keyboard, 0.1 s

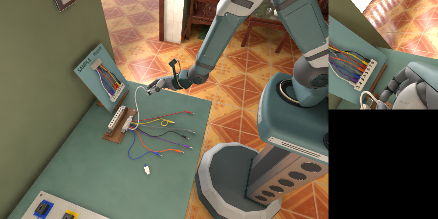R -75 574 548, -85 33 -41, -19 53 83, 0, tips 17 36 106, 19 55 108, 6 46 62. Base. Camera 704, 1 78 62, 100 -1 0

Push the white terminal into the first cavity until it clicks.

> a5 s2 i1 q1 j2
